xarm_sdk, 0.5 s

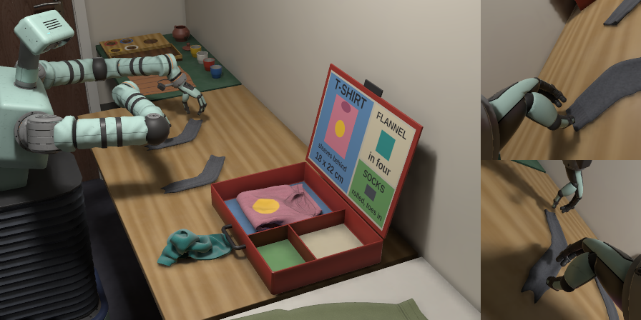R 503 12 831, -1 0 -100, 100 7 -1, 32, tips 13 17 104, 17 61 105, 3 62 105. L 676 118 832, 0 0 -100, -85 53 0, 28, tips 13 -19 105, 18 -60 105, 3 -59 105. Base. Camera 43 -1921 1882, 32 80 -51, 92 -38 -2
right.set_servo_cartesian([503.5, 11.6, 831.3, -179.6, 0.2, 94.1])
right.set_gripper_position(339)
right.move_thumb(12.6, 16.8, 103.9)
right.move_index(17.3, 61.4, 104.9)
right.move_middle(3.3, 61.6, 105.0)
left.set_servo_cartesian([675.8, 117.9, 832.4, -179.9, 0.2, -122.3])
left.set_gripper_position(292)
left.move_thumb(12.6, -19.2, 104.6)
left.move_index(18.1, -59.5, 105.0)
left.move_middle(3.4, -59.4, 105.1)
base.move(0.0, 0.0, 0.0)

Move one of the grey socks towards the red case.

right.set_servo_cartesian([502.6, 11.8, 816.9, -179.6, 0.2, 93.6])
right.set_gripper_position(338)
right.move_thumb(12.4, 16.7, 103.8)
right.move_index(17.3, 62.2, 104.8)
right.move_middle(3.4, 61.5, 104.9)
left.set_servo_cartesian([676.2, 117.9, 817.8, -179.9, 0.2, -122.3])
left.move_thumb(12.4, -19.8, 105.0)
left.move_index(18.1, -59.6, 105.0)
left.move_middle(3.5, -58.9, 105.3)
